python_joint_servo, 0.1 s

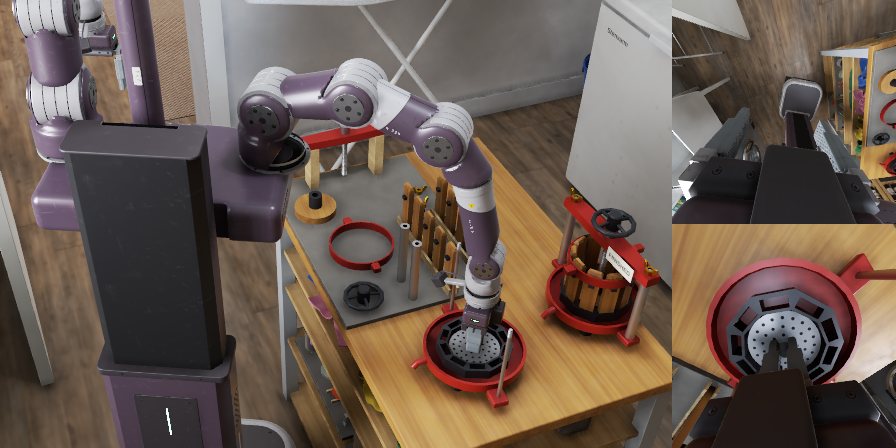R joints 102 71 25 68 -1 14 3, -27 -589 53, -1 0 -100, -97 26 0, 13. L joints 8 6 19 123 0 32 -8, 346 225 386, 0 0 -100, 0 -100 0, 94. Torso joints 910. Base. Camera -1302 -405 1408, 77 6 -64, 8 -100 1
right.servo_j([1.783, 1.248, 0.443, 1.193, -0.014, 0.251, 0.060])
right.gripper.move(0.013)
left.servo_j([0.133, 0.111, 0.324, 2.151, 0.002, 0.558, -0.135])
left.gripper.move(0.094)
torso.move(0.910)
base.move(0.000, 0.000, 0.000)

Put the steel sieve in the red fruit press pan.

right.servo_j([1.783, 1.265, 0.442, 1.181, -0.014, 0.245, 0.061])
right.gripper.move(0.000)
left.servo_j([0.134, 0.111, 0.324, 2.150, 0.002, 0.557, -0.135])
